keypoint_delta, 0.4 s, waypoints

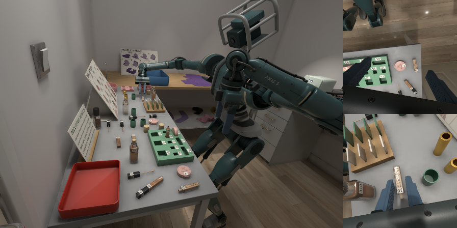R -176 448 1266, 10 74 -67, -99 0 -14, 23. L 207 268 538, 0 100 0, -4 0 -100, 110. Base. Camera 1305, 5 43 90, 99 -11 0

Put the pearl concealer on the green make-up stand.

R506507499499501500499501500 L500500500500500500500500500 B499500500
